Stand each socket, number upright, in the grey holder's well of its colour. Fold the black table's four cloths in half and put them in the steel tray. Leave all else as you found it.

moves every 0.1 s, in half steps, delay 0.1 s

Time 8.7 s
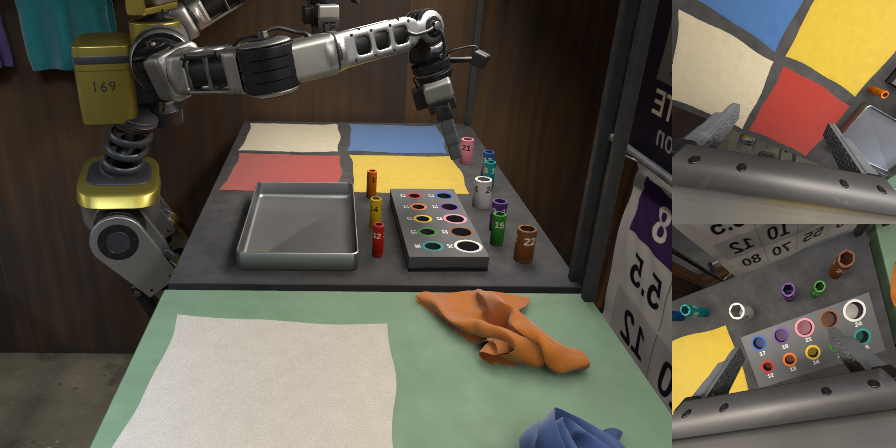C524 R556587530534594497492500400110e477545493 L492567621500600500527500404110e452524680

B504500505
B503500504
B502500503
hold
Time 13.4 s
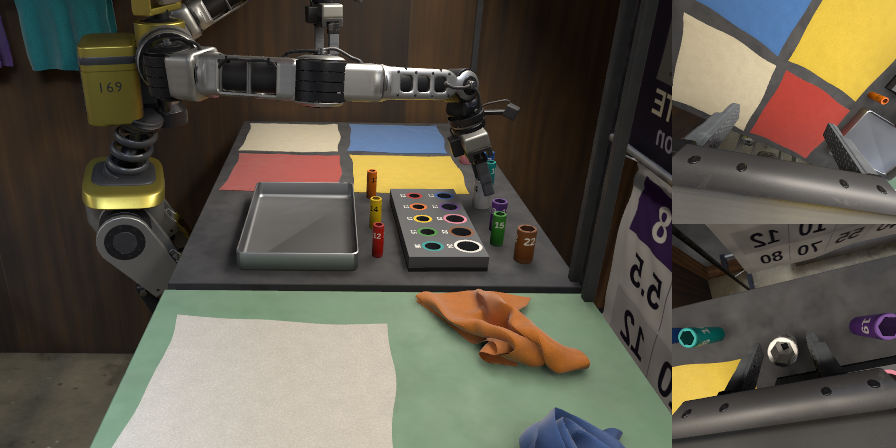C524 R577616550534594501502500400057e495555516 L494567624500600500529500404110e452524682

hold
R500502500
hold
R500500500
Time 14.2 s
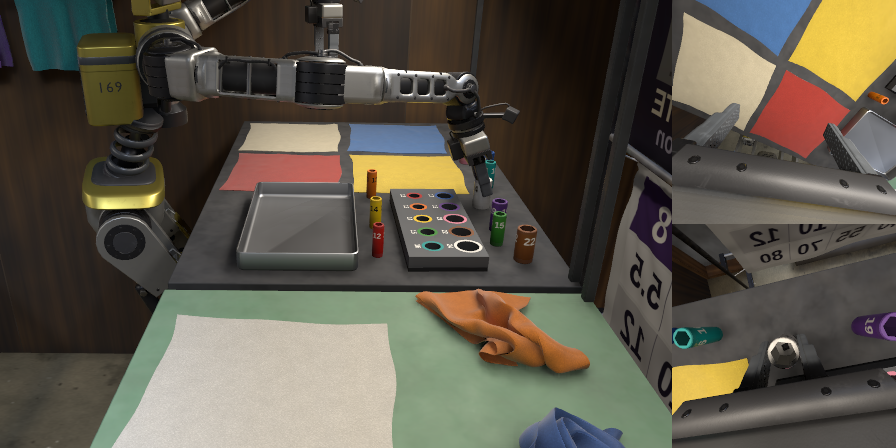C524 R577617550534594501502500400034e495556516 L494567624500600500529500404110e452524681

R500500500500500500490
R500500500500500500490
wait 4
R500488500
R500472500
R502452500
R500440498
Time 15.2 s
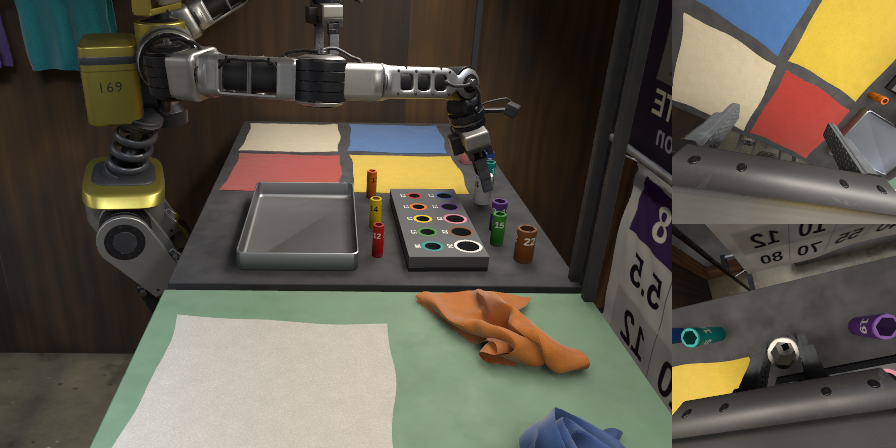C524 R577613550534594501502500400035e495555516 L494567624500600500529500404110e452524681

R498430494
R493432482
R486456455
R478484429
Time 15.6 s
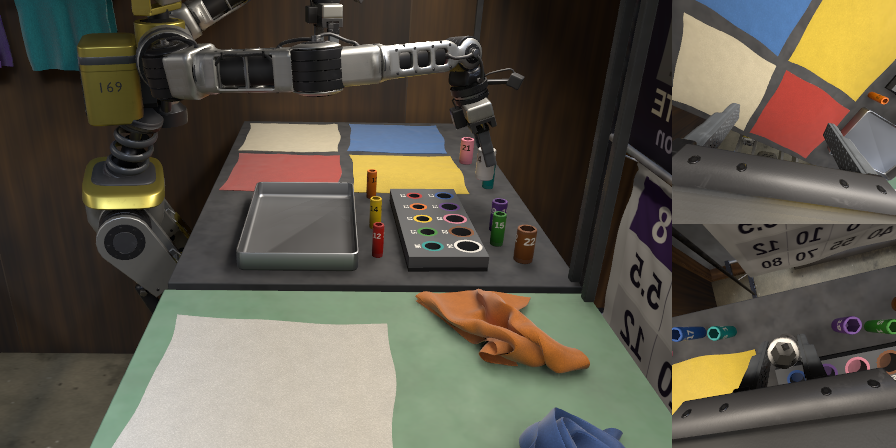C524 R576599547534594501503500400035e493549514 L494567624500600500529500404110e452524681

R476498415e467496440
R476498415
R474498415
R474500413500500502500
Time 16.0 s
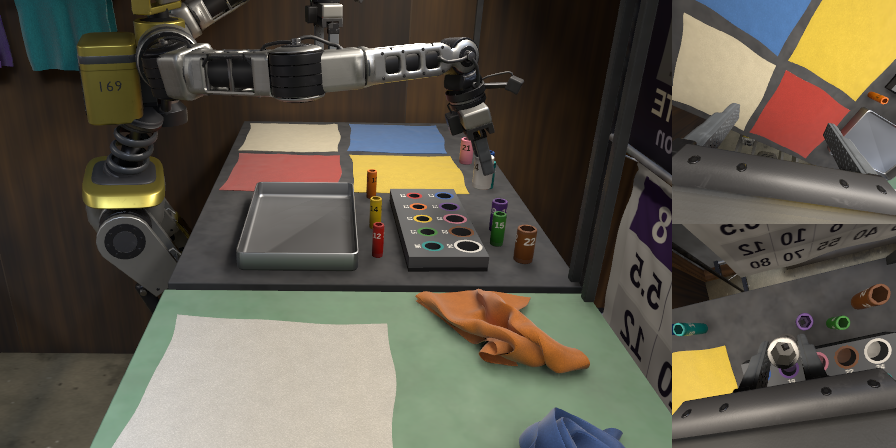C524 R571598528534594501503500400035e486549501 L494567624500600500529500404110e452523682

R474498413
R474498415
R474498415
R474498417
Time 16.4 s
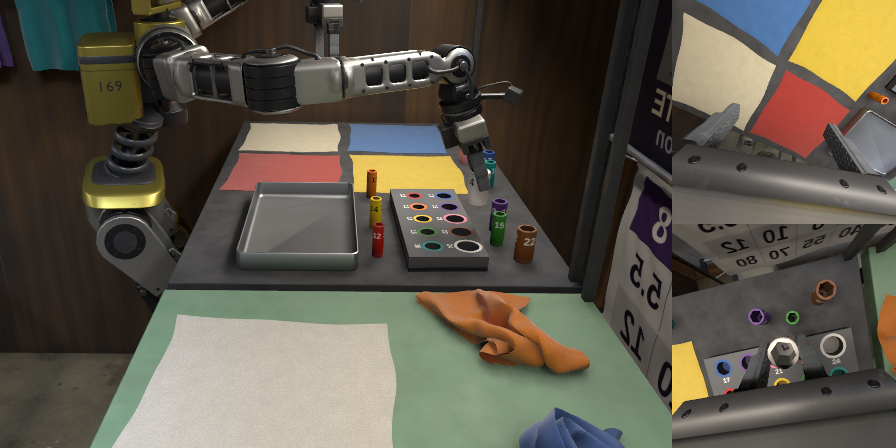C524 R565598509534594501503500400035e478551491 L494567624500600500529500404110e452524682

R476500421
R479504431
R486518455
R493532476
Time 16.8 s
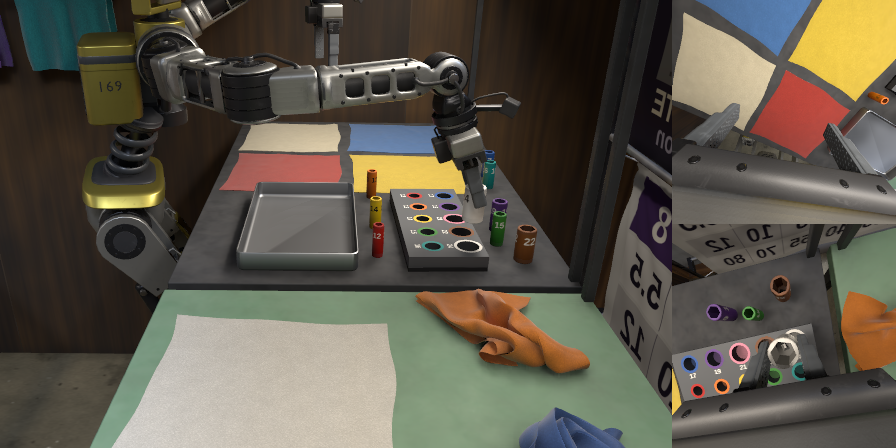C524 R560599493534594501503500400035e471553484 L494567624500600500529500404110e452523682

R498536492
R498532498
R500522500
R500514500
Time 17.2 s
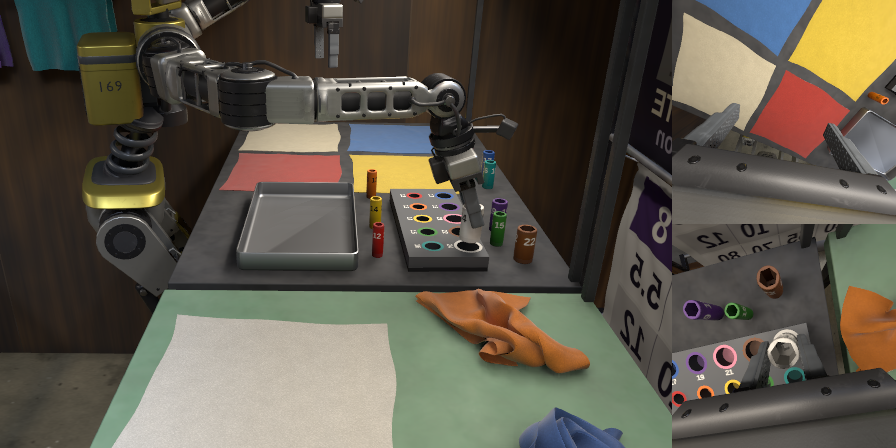C524 R559607491533594501503500400035e469555483 L494567624500600500529500404110e452523682

hold
hold
hold
R498500500
R496502500
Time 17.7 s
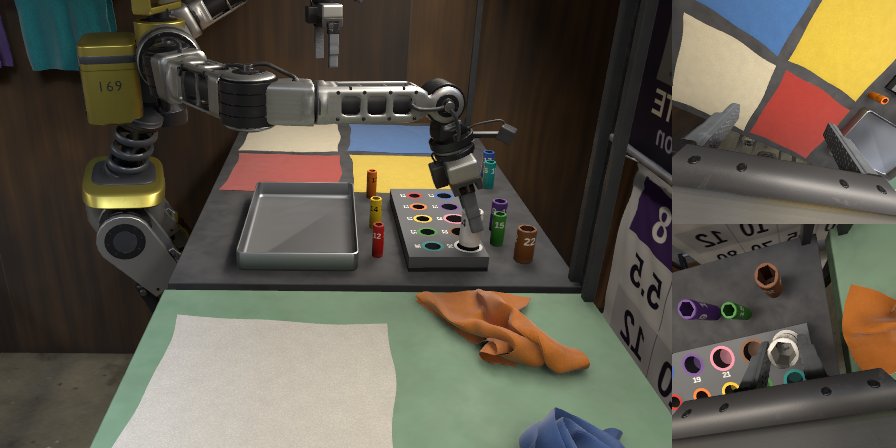C524 R560608491534594501503500400035e469555483 L494567624500600500529500404110e452523682

R496504500
R498504500
R500504500
R500506500e500494500 Le500502500
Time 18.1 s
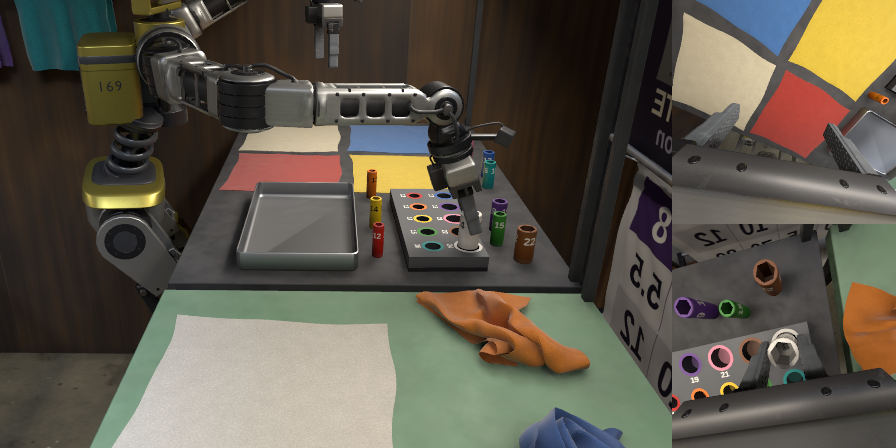C524 R559610491534594501502500400035e469556483 L494567624500600500529500404110e452523682

R500508500
R500506502
R498508500
R500508500
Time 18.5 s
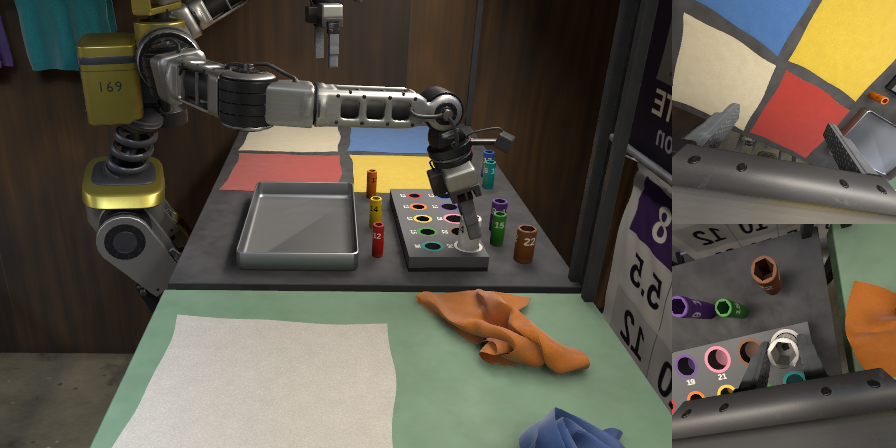C524 R559612491534594501502500400035e469555483 L494567624500600500529500404110e452524682

R500508500
R500508500
R498506500
R498504500
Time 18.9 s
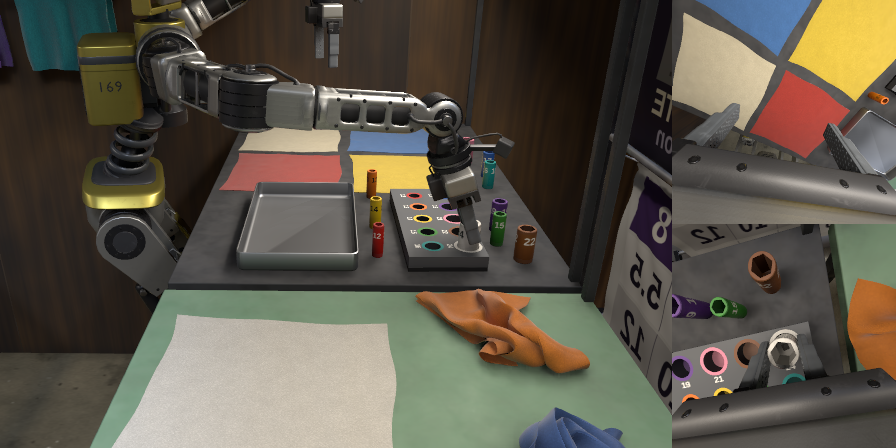C524 R559614491534594501502500400035e469556483 L494567624500600500529500404110e452524682

R500504500
R500504500
R500504500
hold
R500500500
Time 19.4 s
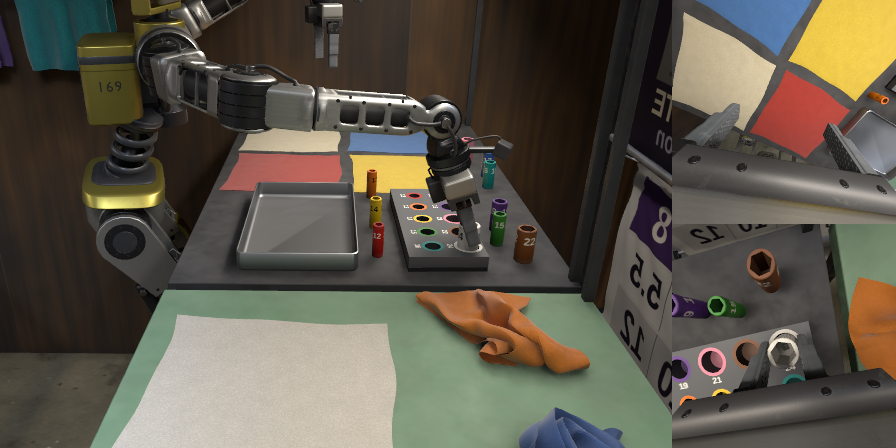C524 R559615491534594501502500400035e469556483 L494567624500600500529500404110e452524682

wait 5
R502500500500500500510
R502500500500500500507
hold
hold
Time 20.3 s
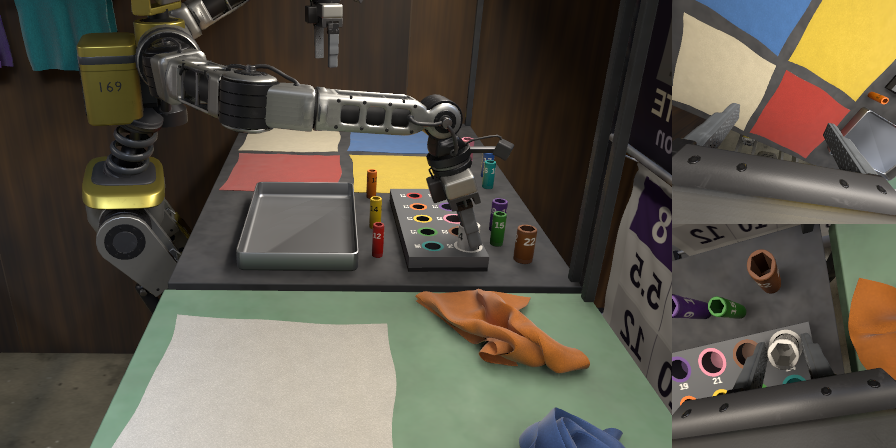C524 R559615491534594501502500400041e469556483 L494567624500600500529500404110e452524682

hold
hold
R498488500
R500472500
R502454500
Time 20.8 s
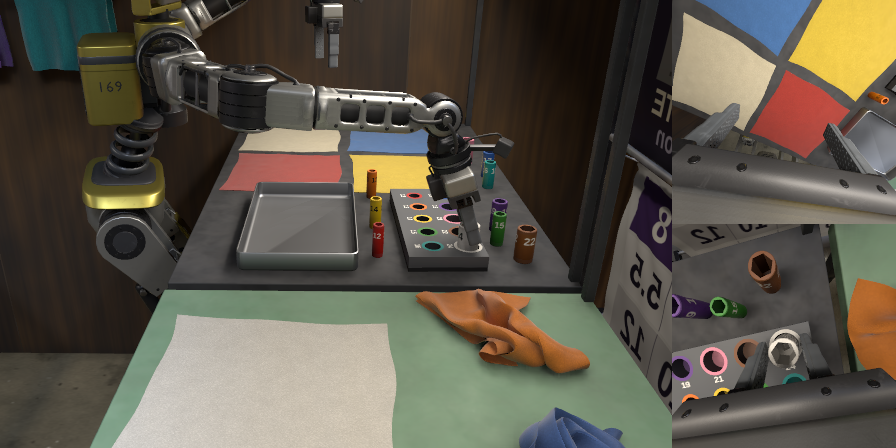C524 R559613491534594501502500400042e469556483 L494567624500600500529500404110e452524682

R506446502500500498503
R532454502500502494500
R562470505500504490504
R584486508499506486500
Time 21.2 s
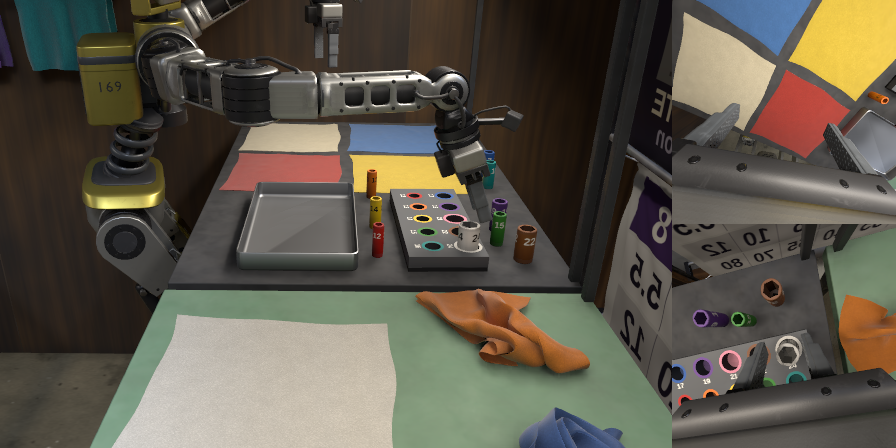C524 R564602491537593501501500400049e471554484 L494567624500600500529500404110e452524682

R590496506499508482500
R576512504499506484500
R556528503499504488500
R532542500
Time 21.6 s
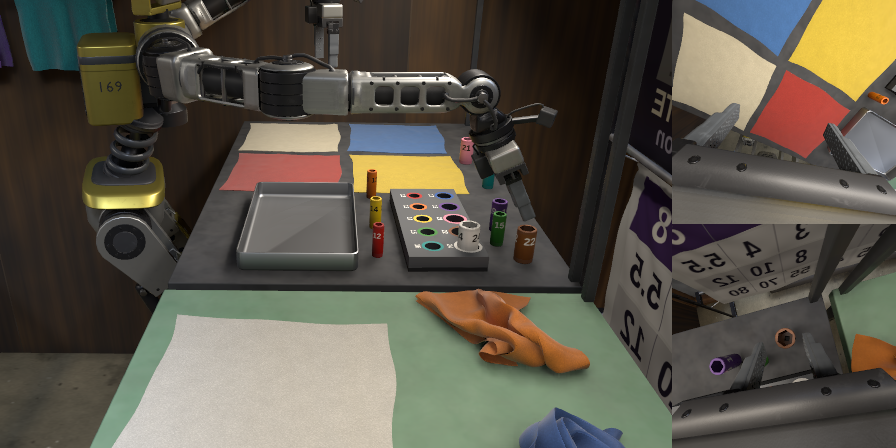C524 R582603493547588499497500400049e483554496 L494567624500600500529500404110e452524682

R510552500
R500548500e500514500
R500538500e500506502
R500526500e498508502
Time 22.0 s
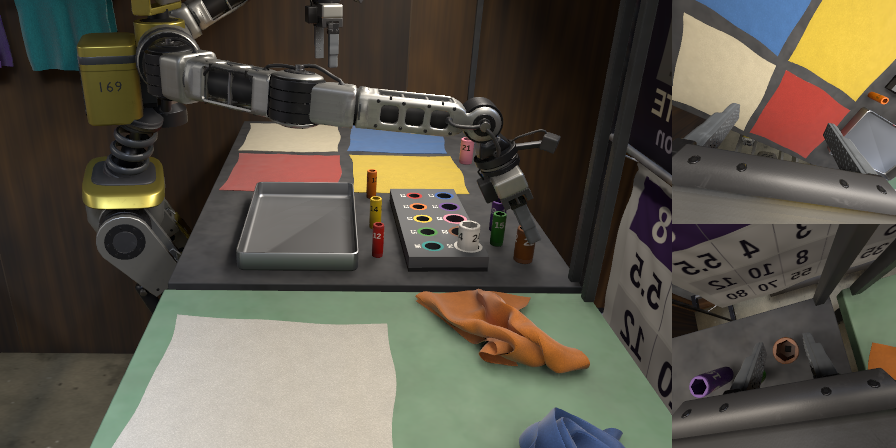C524 R584614493548588498496500400049e486559500 L494567624500600500529500404110e452524682

R500516500
R500508500
R500502500
hold
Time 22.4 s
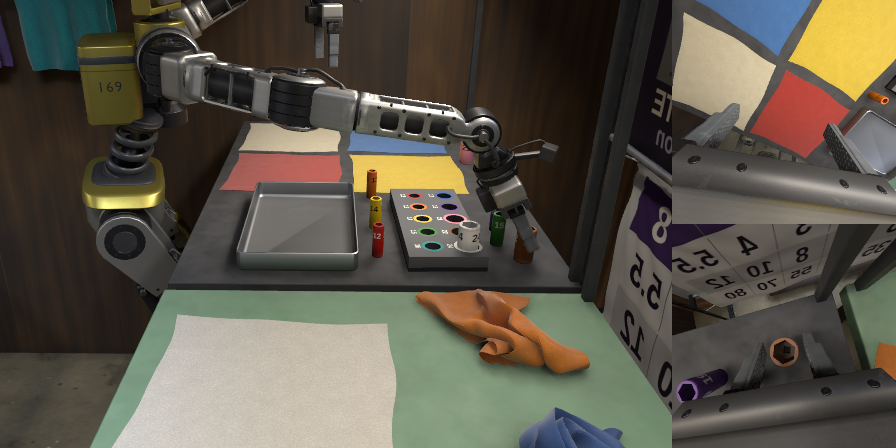C524 R584617493548588498496500400049e486560500 L494567624500600500529500404110e452524682

hold
R500500500500500500460
R500500500500500500460
R500500500500500500460
R500500500500500500490
R500500500500500500490
R500500500500500500490
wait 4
R500488500
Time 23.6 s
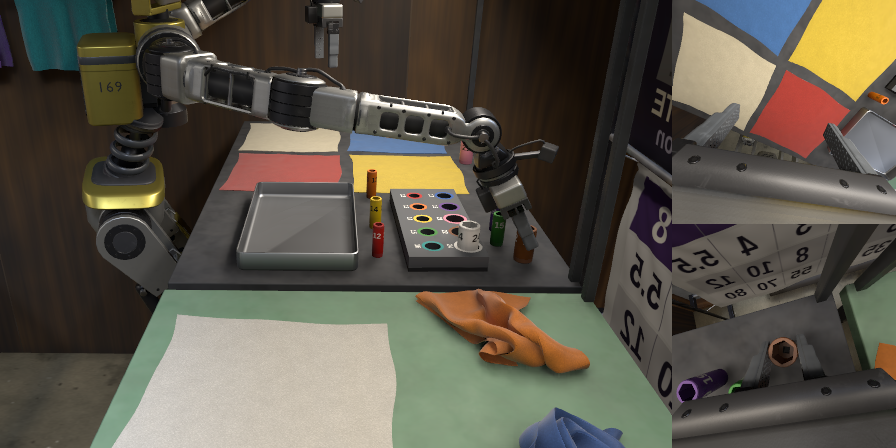C524 R584617493548588498496500400032e486560500 L494567624500600500529500404110e452524682

R500474500
R500456500
R498444500
R496432502
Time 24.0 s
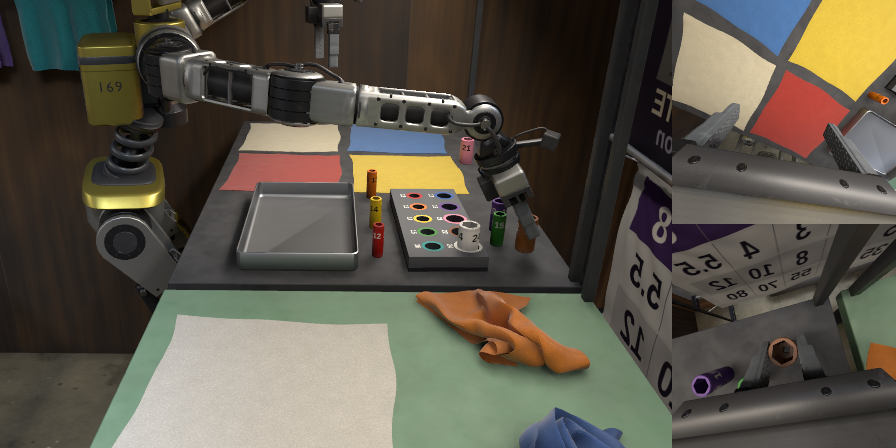C524 R584610493548588498496500400032e486558500 L494567624500600500529500404110e452524682

R488430507
R467452518
R443480529
R428496536
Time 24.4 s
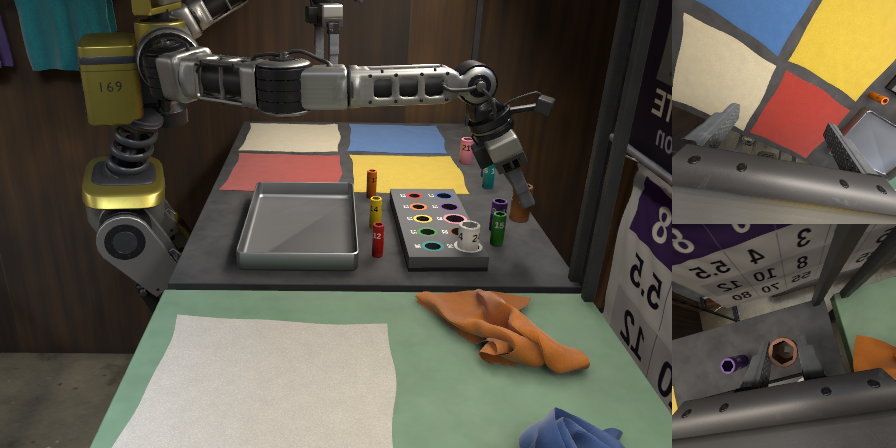C524 R579598495548588498496500400032e482553495 L494567624500600500529500404110e452524682

R426500538
R430502536
R441506531
R461520522
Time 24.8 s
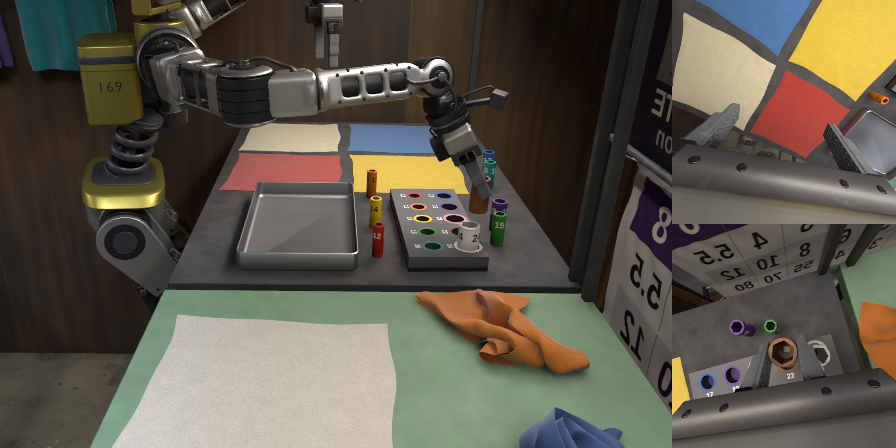C524 R563598503549587498496500400032e469554483 L494567624500600500529500404110e452524682

R481534511
R494538504e498500500
R498532500
R500522500
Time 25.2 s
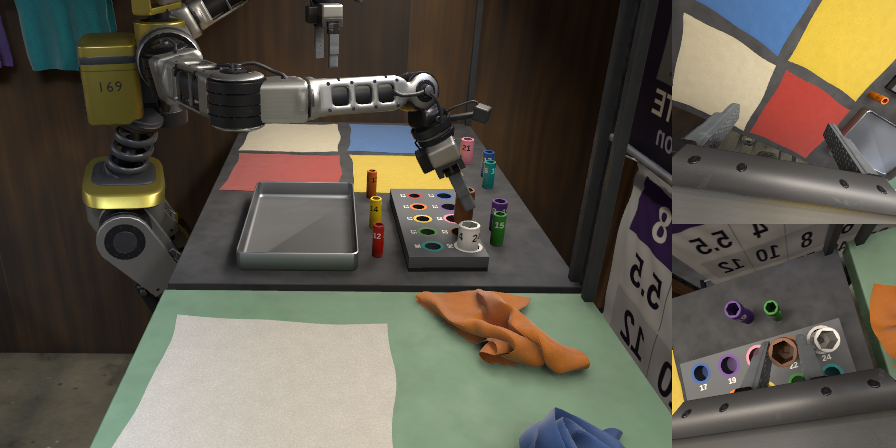C524 R559606505548588498496500400032e465555480 L494567624500600500529500404110e452524682

R498516500
hold
R500500500
hold
hold
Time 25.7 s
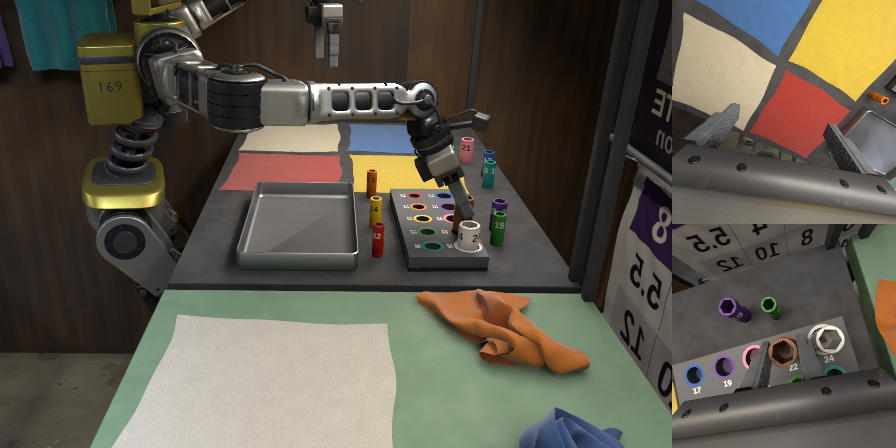C524 R559608505548588498496500400032e465555480 L494567624500600500529500404110e452524682

hold
R498500500
R498502498
R500504498
R500504500
R500506500
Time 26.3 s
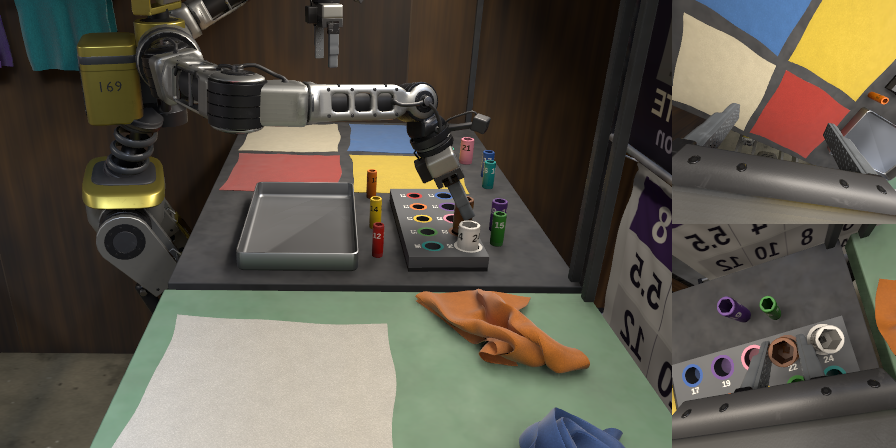C524 R559609505548588498496500400032e465555480 L494567624500600500529500404110e452524682

R500508500
R500508500
R500508500
R498508500
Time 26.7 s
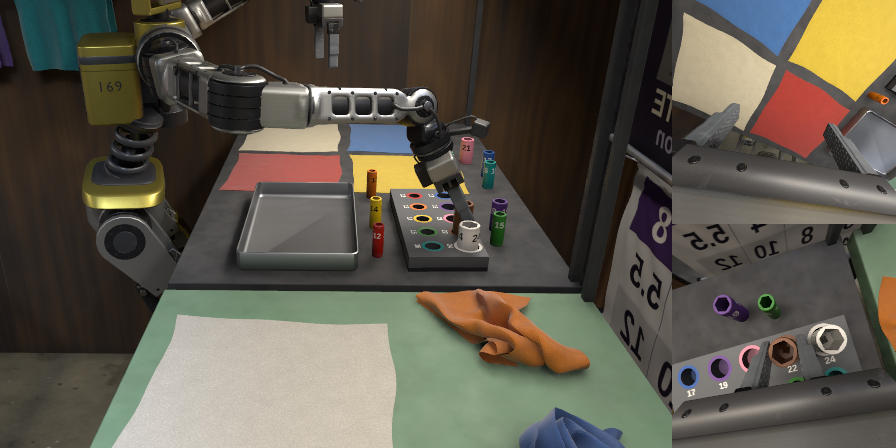C524 R559611505548588498496500400032e466556481 L494567624500600500529500404110e452524682

R498508500
R500508500
R500508500
R500506500
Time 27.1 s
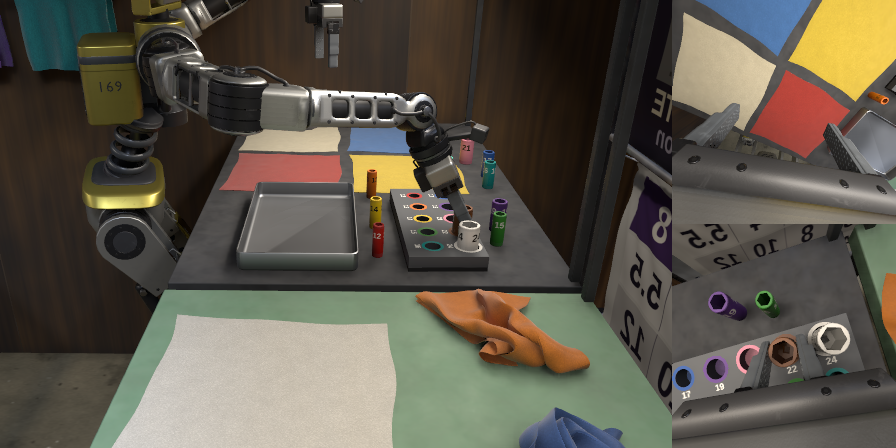C524 R559613505548588498496500400032e466556481 L494567624500600500529500404110e452524682

R500504500
R500504500
R500504500
hold
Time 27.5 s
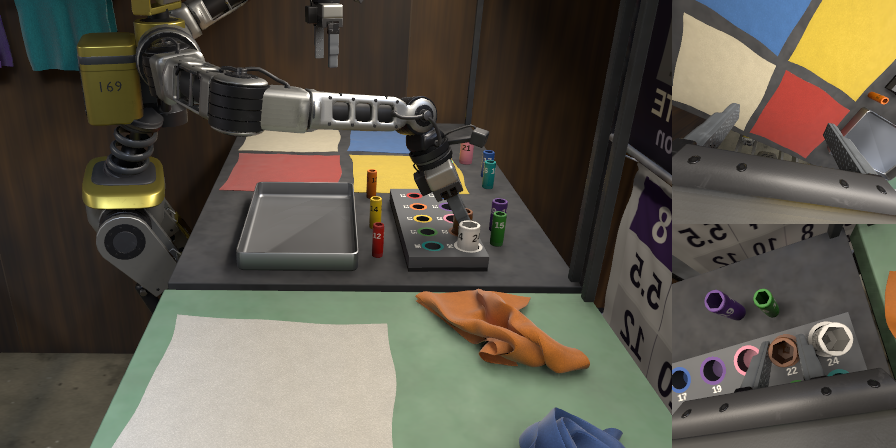C524 R559615505548588498496500400032e466556481 L494567624500600500529500404110e452524682

hold
R500500500
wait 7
R500498500500500500510
R500500500500500500507
hold
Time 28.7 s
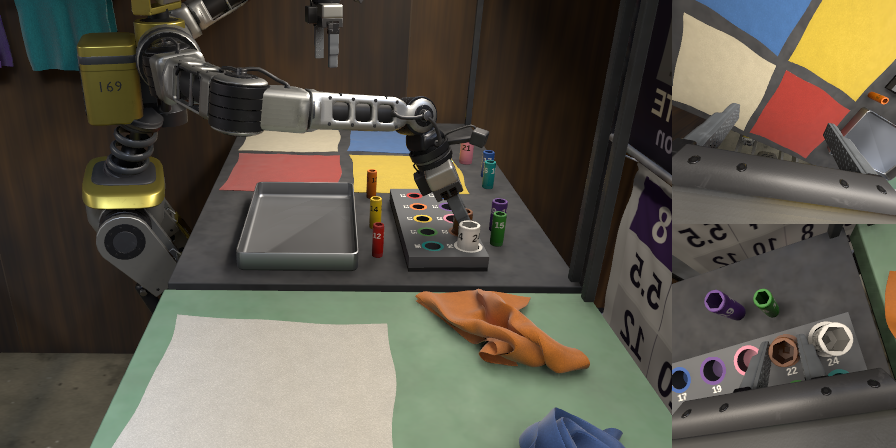C524 R559615505548588498496500400042e466556481 L494567624500600500529500404110e452524682

hold
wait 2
R500488500
R500476500
R500458502
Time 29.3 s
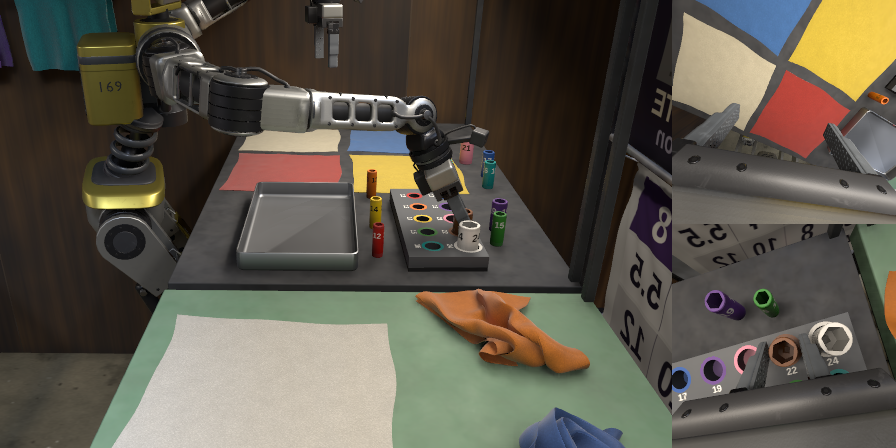C524 R559614505548588498496500400039e466556481 L494567624500600500529500404110e452524682

R500448506
R505456528500498500500
R511468556500494498500
R516484577500492498500
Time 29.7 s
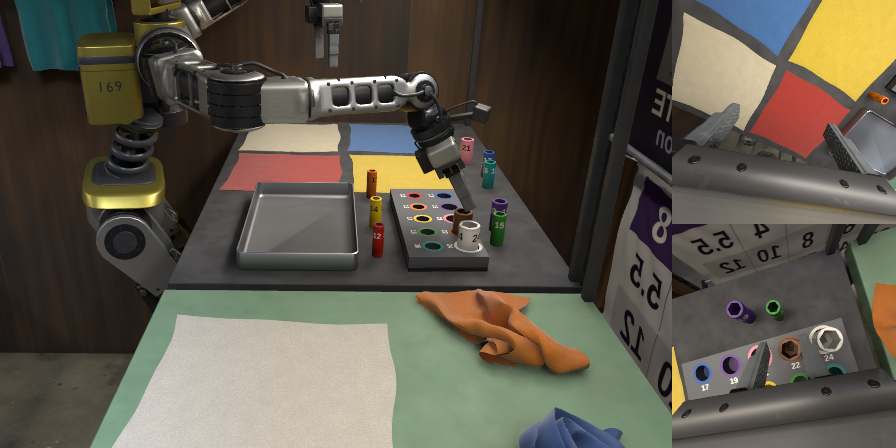C524 R560604507548587499497500400039e466555481 L494567624500600500529500404110e452524682

R518496587500492498503
R518502589500490498500
R519500591500490496500e540486536
R519498591502490496500
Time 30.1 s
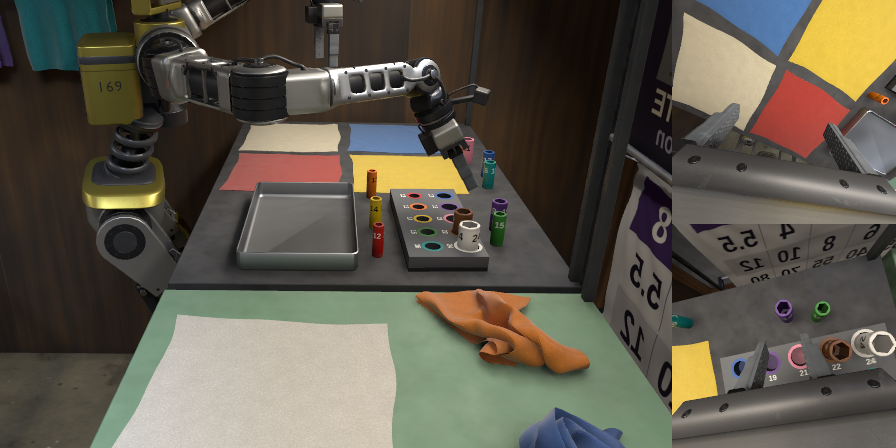C524 R563602526550587502504500400042e474554487 L494567624500600500529500404110e452524682

R519498591502490498500
R518502589500492498500
R518500589500492498503
R519500591502490498500
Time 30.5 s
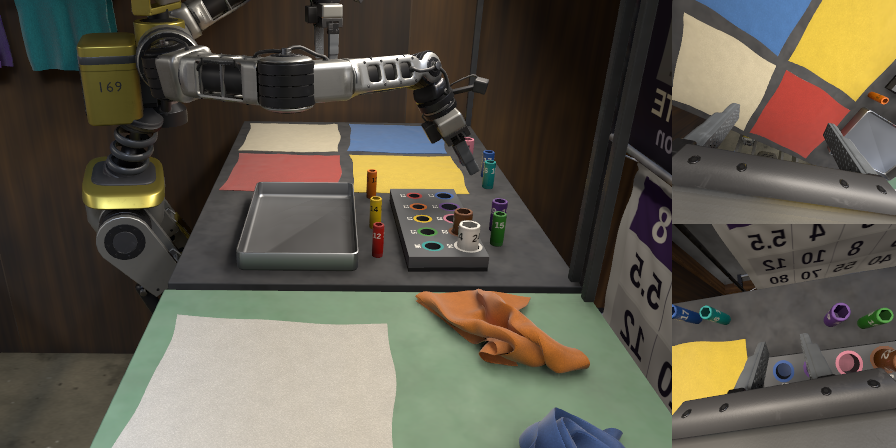C524 R567602546551586506511500401042e484552497 L494567624500600500529500404110e452524682

R519500591502490496500
R519498591500490496500e535492562
R518498589500490498500
R518498589500490498500
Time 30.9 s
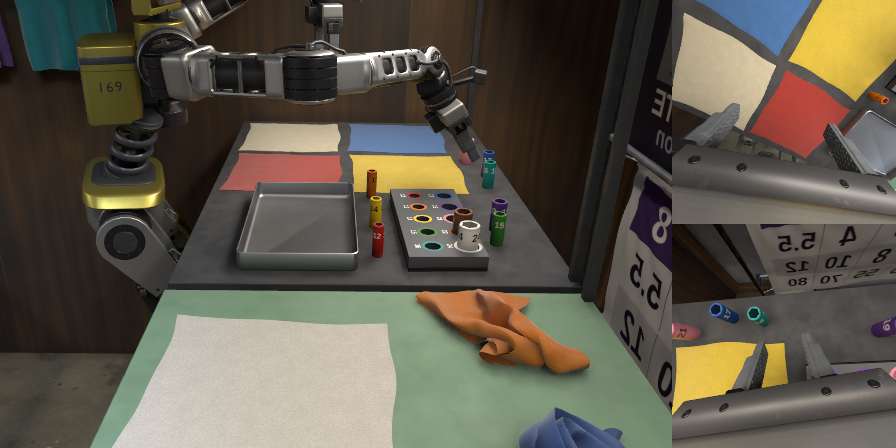C524 R571602566552585510518500402045e492551510 L494567624500600500529500404110e452524681

R519500591500490498500
R519500591502490496500
R519500591502490496503
R518500589500490496500
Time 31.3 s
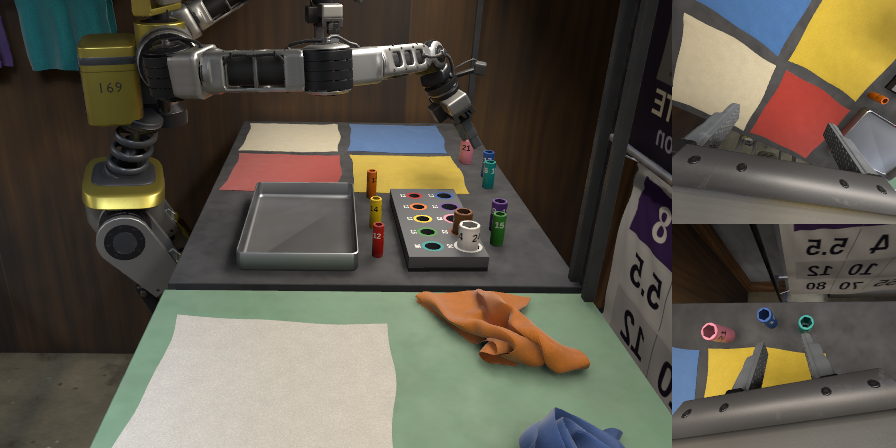C524 R576602587553584514525500403045e498552526 L494567624500600500529500404110e452524681

R517498591500490498500e508502584
R517498591502492498500e504504590
R516502587502492496500e498508590
R513516569500492496500
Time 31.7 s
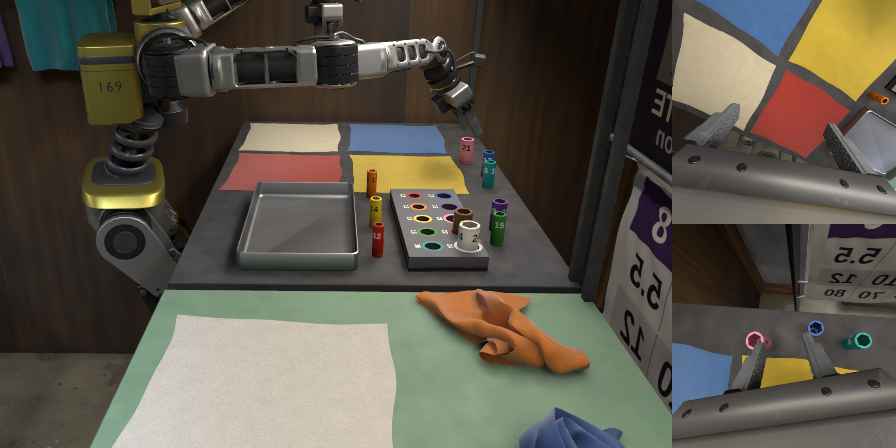C524 R579602607553583518532500405048e500553545 L494567624500600500529500404110e452524682

R510526550500494498500
R507540526
R502550508
R500546500
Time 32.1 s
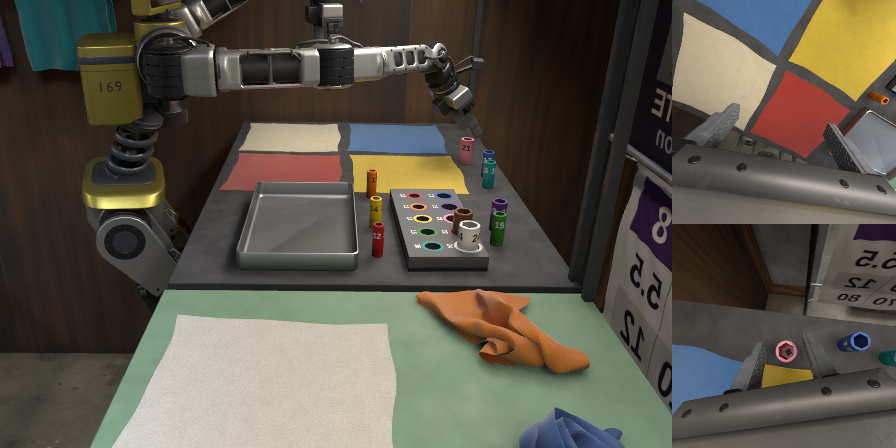C524 R582607619553582521536500407048e498558559 L494567624500600500529500404110e452524682

R502536498
R500526500
R500516502
R500508500
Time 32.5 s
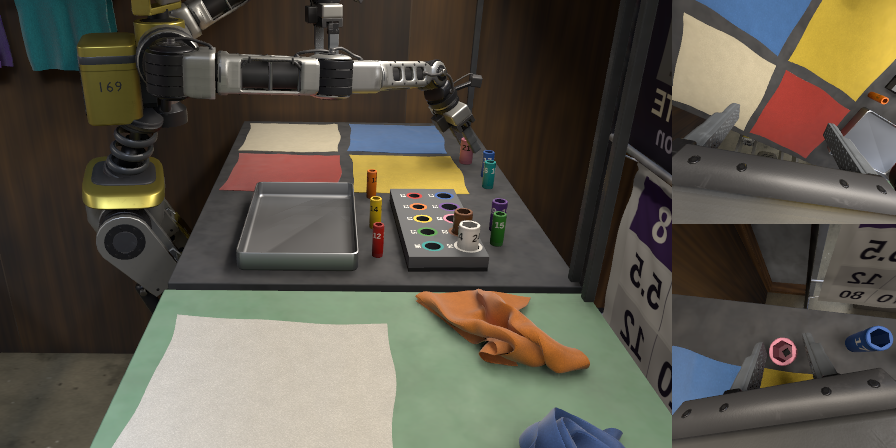C524 R582616619554582521536500407048e498562560 L494567624500600500529500404110e452524682

hold
hold
R500500500500500500460
R500500500500500500460
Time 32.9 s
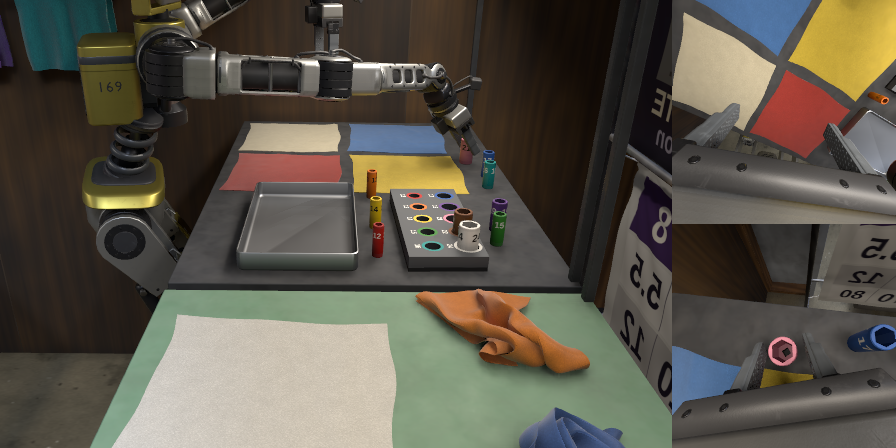C524 R582617619554582521536500407048e498563560 L494567624500600500529500404110e452524682

R500500500500500500469
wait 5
R500486500
R500472500
R500454500
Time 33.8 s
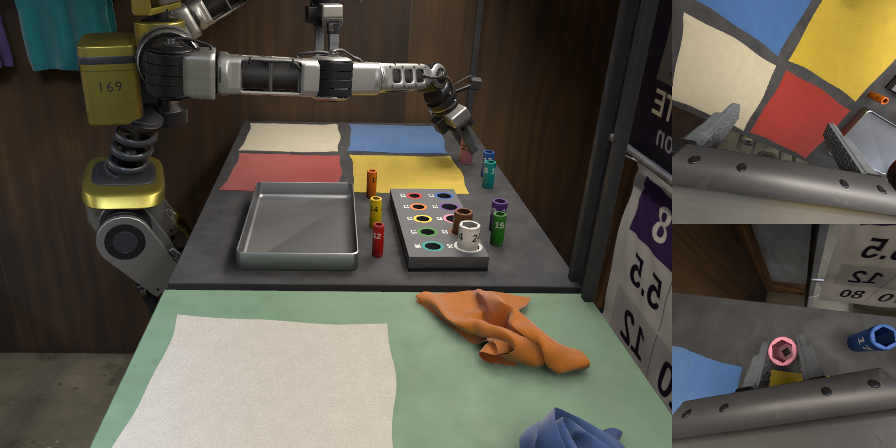C524 R582616619553582521536500407031e498563560 L494567624500600500529500404110e452524682

R498442498
R498430492
R497430482500502500500e505456478
R490454456500504500500
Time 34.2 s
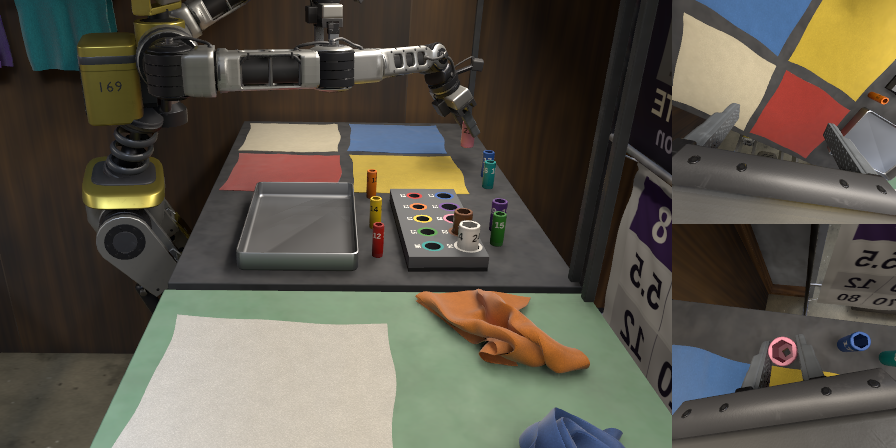C524 R581604618554582521536500407031e499557558 L494567624500600500529500404110e452524682

R484484427500508500500
R482500411500508500500
R480500411500508500500
R478498413500510500500
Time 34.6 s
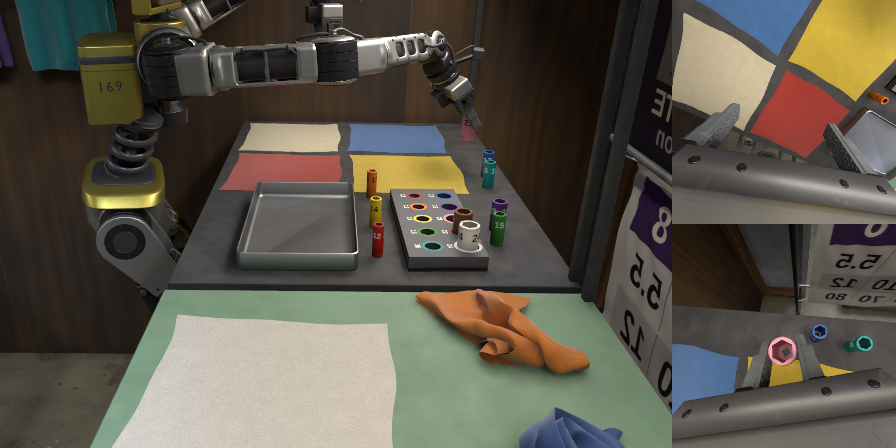C524 R579598604555582518532500405031e500551541 L494567624500600500529500404110e452524682

R480498413500510500500e484490419
R482500411500508502500e478490421
R480500411500508502500
R480500413500508500500
